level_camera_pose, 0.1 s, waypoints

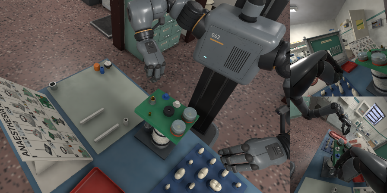R 68 476 490, 2 100 -3, 45 -4 -89, 3, tips 17 35 123, 24 55 125, 6 55 125, -13 42 58. L 260 488 201, -55 82 15, 77 44 46, 0, tips 15 -38 123, 24 -49 124, 6 -50 124, -13 -51 121. Base. Camera 723, 6 77 63, 100 -7 0
R517619372502600497545496411003t500500500i500500500m500500500r500500500 L565622300445582515577544546000t500500500i500500500m500500500r500500500 B500500500

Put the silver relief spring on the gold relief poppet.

R517615366501600496524496403000t501507498i500495498m500497499 Lt500497500i500498500m500500499r499499500
